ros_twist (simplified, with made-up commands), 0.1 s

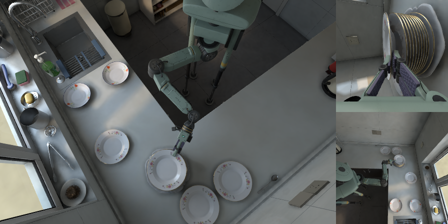R 903 49 932, 93 -11 -35, -35 4 -94, 4. Base. Camera 1015 108 2053, -28 -16 -95, -38 92 -5

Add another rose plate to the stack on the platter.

twist: {linear: {x: -0.003, y: 0.006, z: -0.013}, angular: {x: 0.01, y: 0.13, z: 0.01}}
gripper: {position: 0.018}
cmd_vel: {linear: {x: 0.000, y: 0.000}, angular: {z: 0.00}}
